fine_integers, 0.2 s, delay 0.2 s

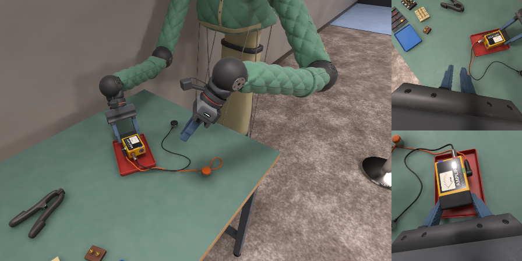R 886 186 42, 17 58 -79, 96 -29 0, 65. L 866 493 220, 48 -31 -82, -72 -67 -17, 18. Camera 1228 880 662, -56 -54 -63, -69 72 0
88611,18633,4220,-21318,-15827,-7207,6470,86562,49270,21964,26526,-12344,9136,1755

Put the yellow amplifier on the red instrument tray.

88560,18538,2233,-21289,-15794,-7269,5474,86567,49265,21966,26524,-12346,9138,1755
